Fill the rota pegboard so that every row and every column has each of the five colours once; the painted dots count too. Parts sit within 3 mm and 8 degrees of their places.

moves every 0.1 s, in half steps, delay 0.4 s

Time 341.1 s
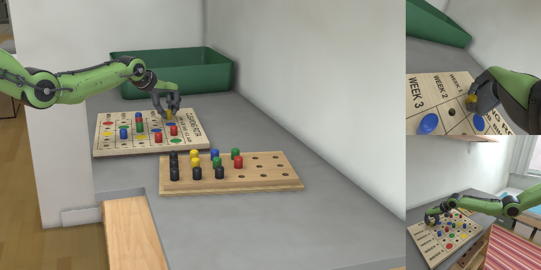C521 R469614603516597516569478569016t515530625i524561626m506561625r489543556e397573523

R509460489500502500500i500506500m500506500r500499505
R518454471500506500500r501499505
R534464444500514500500r501499506
R548480419500520500500
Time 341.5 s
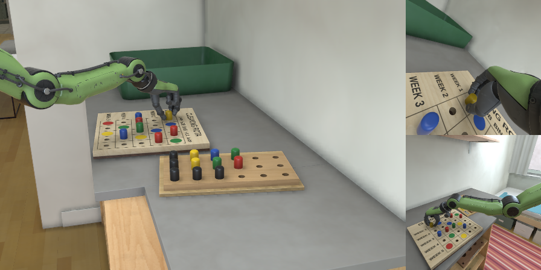C521 R469612603516597516569478569026t515525625i524567626m506566625r489542557e397573523

R557494404500524500500r500499504
R557498402500526500500
R557502402500526500500
R559502404500526500500
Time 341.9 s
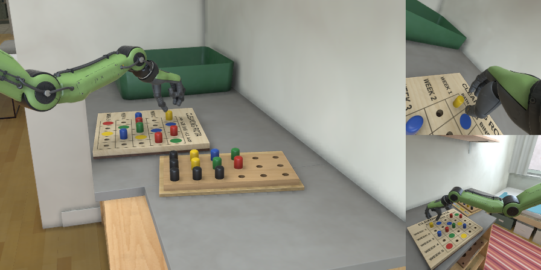C521 R475604593517597514575478562032t515524625i524570626m506570625r490541564e400576517

R559502404500526500500
R559502402498526500500
R559502402498526500500
R557502404500526500500
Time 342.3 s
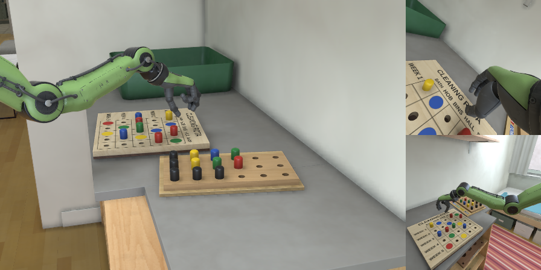C521 R486604575519597512584477550032t515523625i524570626m506570625r490540566e405578505

R557502404500528500500
R557502402500526500500
R557504408500524500500
R552506416500522500500
